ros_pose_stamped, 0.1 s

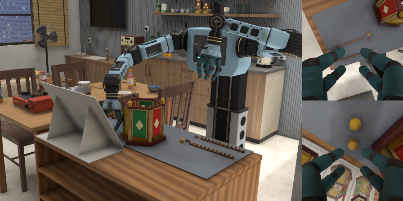R 600 -205 57, 19 15 -97, -64 77 0, 28, tips 18 -22 131, 19 22 131, -19 22 131, -19 -23 131. L 409 186 333, 16 -6 -98, -35 -94 0, 24, tips 19 20 131, 19 -20 131, -19 -20 131, -19 20 131. Base. Camera 1582 962 590, -71 -66 -25, -68 73 2
right_pose: {position: {x: 0.6004, y: -0.2045, z: 0.0569}, orientation: {x: -0.338, y: 0.933, z: 0.040, w: 0.114}}
right_gripper: {position: 0.0284}
right_thumb: {thumb_x: 0.0184, thumb_y: -0.0222, thumb_z: 0.1308}
right_index: {index_x: 0.0186, index_y: 0.0224, index_z: 0.1309}
right_middle: {middle_x: -0.0186, middle_y: 0.0223, middle_z: 0.1313}
right_ring: {ring_x: -0.0186, ring_y: -0.0225, ring_z: 0.1313}
left_pose: {position: {x: 0.4088, y: 0.1864, z: 0.3334}, orientation: {x: 0.981, y: -0.176, z: 0.086, w: 0.016}}
left_gripper: {position: 0.0239}
left_thumb: {thumb_x: 0.0186, thumb_y: 0.0198, thumb_z: 0.1309}
left_index: {index_x: 0.0186, index_y: -0.0202, index_z: 0.1313}
left_middle: {middle_x: -0.0186, middle_y: -0.0204, middle_z: 0.1314}
left_ring: {ring_x: -0.0186, ring_y: 0.0197, ring_z: 0.1311}
base: {forward: 0.0000, left: 0.0000, turn_left: 0.000}

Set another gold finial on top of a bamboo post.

right_pose: {position: {x: 0.6015, y: -0.2032, z: 0.0410}, orientation: {x: -0.333, y: 0.935, z: 0.043, w: 0.116}}
right_gripper: {position: 0.0286}
right_thumb: {thumb_x: 0.0184, thumb_y: -0.0219, thumb_z: 0.1308}
right_index: {index_x: 0.0186, index_y: 0.0217, index_z: 0.1309}
right_middle: {middle_x: -0.0186, middle_y: 0.0229, middle_z: 0.1315}
right_ring: {ring_x: -0.0186, ring_y: -0.0224, ring_z: 0.1315}
left_gripper: {position: 0.0236}
left_thumb: {thumb_x: 0.0186, thumb_y: 0.0190, thumb_z: 0.1308}
left_index: {index_x: 0.0186, index_y: -0.0203, index_z: 0.1313}
left_ring: {ring_x: -0.0186, ring_y: 0.0192, ring_z: 0.1310}
base: {forward: -0.0002, left: -0.0001, turn_left: 0.000}
